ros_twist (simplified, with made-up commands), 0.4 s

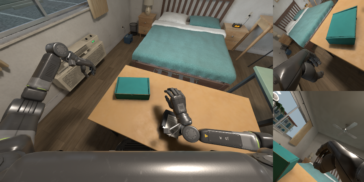R 364 -179 957, 86 20 -47, 46 11 88, 23, tips 15 28 125, 21 65 125, 4 66 125, -12 67 122, -27 69 109. L 536 326 949, -10 10 -99, -69 71 14, 23, tips 15 -28 125, 21 -66 125, 4 -66 126, -13 -66 122, -27 -69 109. Base. Head 0 54. Camera 72 0 1410, 57 0 -82, 0 -100 0

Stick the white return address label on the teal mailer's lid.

right_twist: {linear: {x: 0.004, y: -0.004, z: -0.002}, angular: {x: 0.00, y: 0.01, z: 0.00}}
right_gripper: {position: 0.022}
right_thumb: {thumb_x: 0.000, thumb_y: 0.000, thumb_z: 0.000}
right_index: {index_x: 0.000, index_y: 0.000, index_z: 0.000}
right_middle: {middle_x: 0.000, middle_y: 0.000, middle_z: 0.000}
right_ring: {ring_x: 0.000, ring_y: 0.000, ring_z: 0.000}
right_little: {little_x: 0.000, little_y: 0.000, little_z: 0.000}
left_twist: {linear: {x: 0.004, y: -0.004, z: -0.001}, angular: {x: 0.00, y: 0.01, z: 0.00}}
left_gripper: {position: 0.023}
left_thumb: {thumb_x: 0.000, thumb_y: 0.000, thumb_z: 0.000}
left_index: {index_x: 0.000, index_y: 0.000, index_z: 0.000}
left_middle: {middle_x: 0.000, middle_y: 0.000, middle_z: 0.000}
left_ring: {ring_x: 0.000, ring_y: 0.000, ring_z: 0.000}
left_little: {little_x: 0.000, little_y: 0.000, little_z: 0.000}
cmd_vel: {linear: {x: -0.016, y: 0.016}, angular: {z: -0.068}}
head: {pan: 0.00, tilt: 0.00}
